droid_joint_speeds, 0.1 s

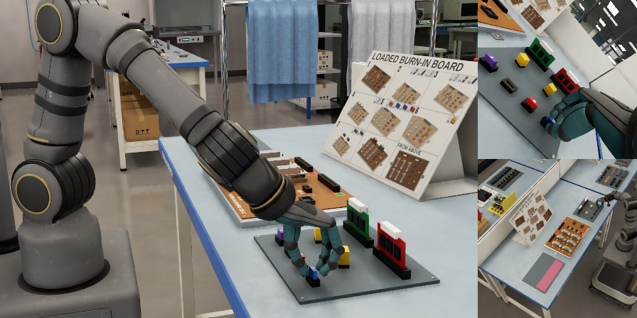R joints 33 9 -15 118 58 37 -90, 411 -242 830, 7 0 -100, 100 -1 7, 13, tips 12 27 104, 18 52 105, 4 52 105. Torso joints 395. Base. Camera 143 -912 1185, 23 94 -26, 97 -25 -3

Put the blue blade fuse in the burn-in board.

[0.00, 0.00, 0.00, 0.00, 0.00, 0.00, 0.00, 0.87, 0.009, 0.022, 0.000, 0.000, -0.021, 0.000, 0.000, -0.021, 0.000, 0.000, 0.000, 0.000, 0.00]
